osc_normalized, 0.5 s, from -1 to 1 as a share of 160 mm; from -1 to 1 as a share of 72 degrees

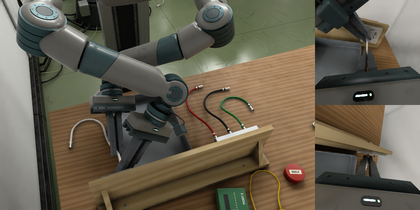R 744 -167 882, 34 -62 -70, 3 -74 67, 11. L 672 -174 861, 86 -13 -49, 5 -94 35, 6. Base. Camera 1097 -171 1578, -61 17 -77, 27 96 0

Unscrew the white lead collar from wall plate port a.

[0.001, 0.001, -0.008, -0.147, -0.009, 0.002, 0.91, 0.000, 0.003, 0.000, 0.000, 0.000, 0.000, 1.00, 0.000, -0.001, -0.001]
